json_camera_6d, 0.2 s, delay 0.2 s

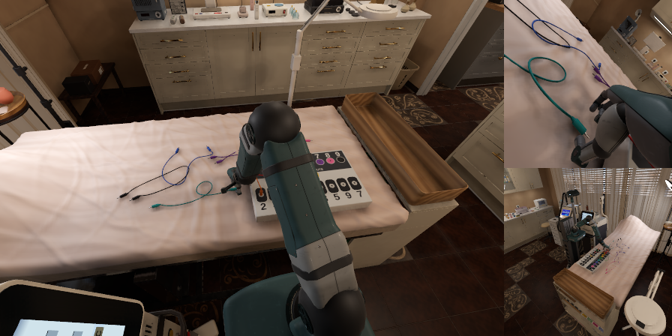R -76 82 978, 0 66 76, -38 -70 61, 35, tips 15 12 111, 15 81 112, 6 44 74. Base. Head -12 49. Camera 798, 0 -66 -75
{"arm": {"position": [-0.076, 0.082, 0.978], "rotation": [-0.926, 0.287, -0.246, -0.378, -0.699, 0.608], "gripper": 0.035, "thumb": [0.015, 0.012, 0.111], "index": [0.015, 0.081, 0.112], "middle": [0.006, 0.044, 0.074]}, "base": [0.000, 0.000, 0.000], "head": [-0.214, 0.854]}

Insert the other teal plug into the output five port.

{"arm": {"position": [-0.077, 0.072, 0.968], "rotation": [-0.926, 0.287, -0.246, -0.378, -0.698, 0.608], "gripper": 0.035, "thumb": [0.015, 0.012, 0.111], "index": [0.015, 0.081, 0.112], "middle": [0.006, 0.044, 0.074]}, "base": [0.000, 0.000, 0.000], "head": [-0.214, 0.854]}
